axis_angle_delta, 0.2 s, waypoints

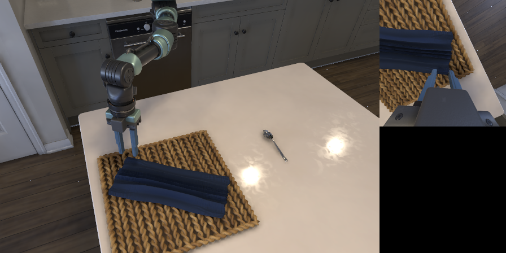R 597 -296 74, 9 -6 -99, -58 -81 0, 30. Camera 1150 -335 666, -67 28 -69, 38 93 1

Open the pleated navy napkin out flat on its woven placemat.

position: 0.0 0.1 -2.3
